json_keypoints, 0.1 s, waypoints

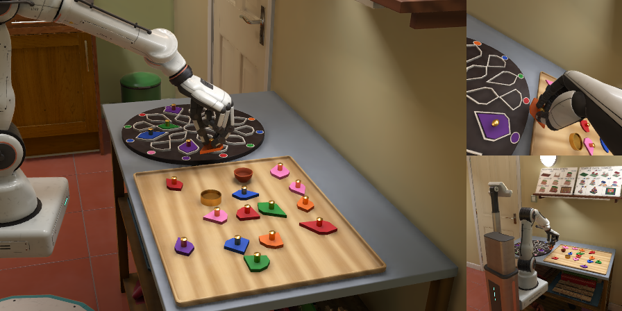R 588 164 87, 0 0 -100, 100 -7 0, 4, tips 22 50 177, 34 77 178, 9 75 178, -14 59 81, -31 59 73. Base. Camera 508 -1400 789, 8 90 -43, 100 -8 2
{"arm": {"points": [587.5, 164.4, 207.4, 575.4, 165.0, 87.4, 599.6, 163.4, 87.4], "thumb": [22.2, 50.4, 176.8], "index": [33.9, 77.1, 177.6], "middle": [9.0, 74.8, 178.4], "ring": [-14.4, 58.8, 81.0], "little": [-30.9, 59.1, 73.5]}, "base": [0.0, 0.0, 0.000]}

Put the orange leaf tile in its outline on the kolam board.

{"arm": {"points": [605.9, 222.7, 207.1, 596.3, 224.7, 87.0, 616.0, 221.2, 87.1], "thumb": [21.3, 57.5, 174.8], "index": [32.9, 75.3, 176.8], "middle": [8.7, 70.9, 176.6], "ring": [-14.3, 60.8, 79.3], "little": [-30.0, 58.7, 74.2]}, "base": [0.0, -0.5, 0.000]}
